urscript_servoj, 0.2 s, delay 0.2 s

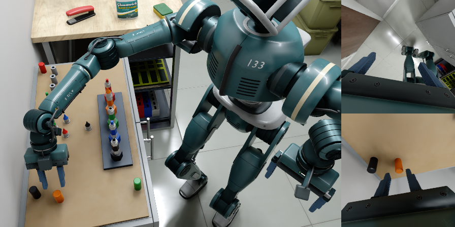R joints 79 28 -82 48 -83 65 141, 670 -201 85, 26 35 -90, -81 58 -1, 40. L joints -2 110 22 130 -61 92 -136, 298 320 277, 0 0 -100, 0 -100 0, 110. Torso joints 376. Base. Camera 751 323 939, -48 -43 -77, -70 71 4
servoj([1.3797, 0.4848, -1.4360, 0.8333, -1.4541, 1.1271, 2.4604]) # right
rq_move(163) # right
servoj([-0.0276, 1.9283, 0.3865, 2.2626, -1.0716, 1.5997, -2.3669]) # left
rq_move(0) # left
set_torso([0.376])
set_base([0.000, 0.000, 0.0000])

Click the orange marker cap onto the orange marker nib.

servoj([1.3220, 0.3858, -1.4352, 0.6904, -1.4529, 1.0700, 2.3939]) # right
